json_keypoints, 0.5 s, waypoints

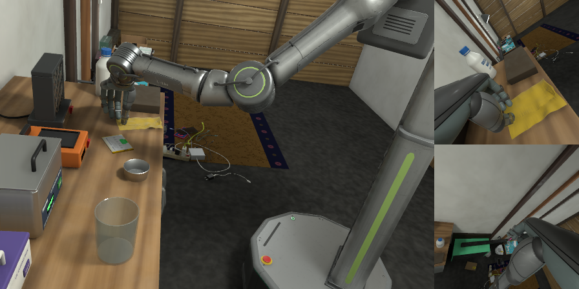R 673 -22 1725, 0 0 -100, 100 0 0, 114, tips 18 -13 147, 25 124 148, 5 125 149, -15 125 145, -33 123 122. L 675 476 818, 0 -1 -100, -76 65 -1, 14, tips 18 -40 148, 26 -72 149, 5 -72 149, -15 -72 145, -32 -75 130. Camera -11 1275 1365, 36 -79 -50, -85 -49 17
{"right": {"points": [672.7, -22.0, 1845.1, 605.4, -22.2, 1725.2, 739.6, -22.3, 1725.0], "thumb": [17.7, -12.7, 147.0], "index": [25.1, 124.1, 148.4], "middle": [4.7, 124.7, 149.1], "ring": [-14.9, 125.1, 144.7], "little": [-33.4, 123.0, 122.4]}, "left": {"points": [674.7, 477.2, 938.2, 662.5, 487.5, 818.1, 688.1, 465.5, 818.4], "thumb": [18.0, -40.1, 147.9], "index": [25.6, -71.6, 149.5], "middle": [4.9, -71.6, 149.2], "ring": [-14.9, -72.3, 144.8], "little": [-32.2, -74.7, 130.2]}}

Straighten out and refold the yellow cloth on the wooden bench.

{"right": {"points": [674.0, -21.6, 1844.7, 606.6, -21.7, 1724.9, 740.8, -21.8, 1724.5], "thumb": [17.7, -12.6, 147.0]}, "left": {"points": [695.4, 490.1, 934.5, 682.6, 502.7, 814.5, 707.9, 477.6, 814.5], "thumb": [18.2, -39.9, 148.0], "index": [24.6, -73.4, 149.5], "middle": [4.6, -74.6, 150.7], "ring": [-14.9, -72.2, 144.8], "little": [-32.3, -74.6, 130.3]}}
